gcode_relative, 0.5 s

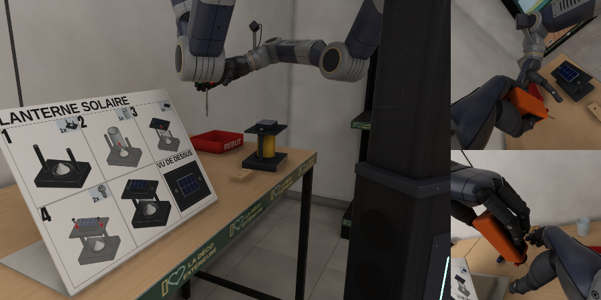R 548 62 267, -46 74 -50, 85 53 0, 90, tips 15 -6 124, 21 99 126, 4 99 125, -12 100 122, -28 100 105. L 545 77 329, 0 0 -100, -57 82 0, 36, tips 12 -23 124, 22 -73 126, 4 -74 126, -12 -66 122, -28 -68 110. Base. Camera -450 479 352, 87 -41 -26, -42 -91 0

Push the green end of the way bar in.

T1 G91 G1 X-25.0 Y-11.1 Z-2.5 A-0.2 B0.0 C-0.7 S89.7
T2 G91 G1 X-0.1 Y0.1 Z0.0 A0.0 B0.0 C0.0 S21.0
